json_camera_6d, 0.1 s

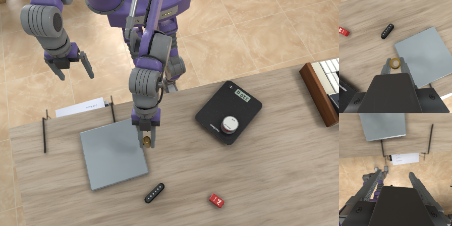R -292 -118 812, -1 39 92, -100 7 -4, 80. L -71 99 827, -4 75 66, -100 -4 0, 24. Camera 900, 1 -39 -92
{"right": {"position": [-0.292, -0.118, 0.812], "rotation": [0.082, 0.919, -0.387, -0.997, 0.073, -0.037], "gripper": 0.080}, "left": {"position": [-0.071, 0.099, 0.827], "rotation": [-0.027, 0.661, -0.749, -0.999, -0.044, -0.003], "gripper": 0.024}}

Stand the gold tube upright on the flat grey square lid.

{"right": {"position": [-0.292, -0.118, 0.812], "rotation": [0.082, 0.919, -0.387, -0.997, 0.073, -0.036], "gripper": 0.080}, "left": {"position": [-0.116, 0.120, 0.818], "rotation": [-0.006, 0.661, -0.750, -1.000, -0.026, -0.015], "gripper": 0.000}}
